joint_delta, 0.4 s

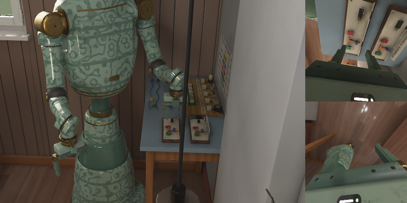R joints 9 4 17 94 138 126 118, 372 -360 62, 0 0 -100, 0 -100 0, 110. L joints 11 12 -20 104 67 -137 34, 373 193 102, 1 -1 -100, 65 76 0, 60. Torso joints 463. Base. Camera 1459 -831 972, -69 56 -47, 62 78 2

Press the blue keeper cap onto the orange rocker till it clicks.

R500499501499500498500500 L504477526525546410544500 B500500500
